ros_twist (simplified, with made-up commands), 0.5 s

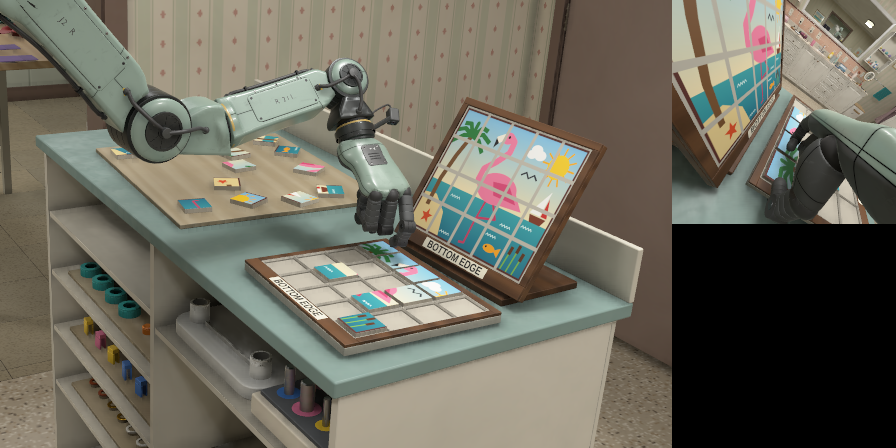R 671 174 35, 1 0 -100, 38 -93 0, 31, tips 22 22 129, 22 91 131, 8 54 77, -14 52 69. Base. Camera 377 -1286 611, 14 93 -35, 99 -12 7

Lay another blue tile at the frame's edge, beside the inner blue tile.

twist: {linear: {x: -0.062, y: 0.157, z: 0.039}, angular: {x: 0.00, y: 0.00, z: 0.21}}
gripper: {position: 0.030}
thumb: {thumb_x: 0.000, thumb_y: -0.001, thumb_z: -0.002}
index: {index_x: 0.000, index_y: -0.002, index_z: -0.002}
middle: {middle_x: 0.000, middle_y: -0.003, middle_z: 0.017}
ring: {ring_x: 0.000, ring_y: -0.005, ring_z: 0.015}
cmd_vel: {linear: {x: 0.000, y: 0.000}, angular: {z: 0.000}}
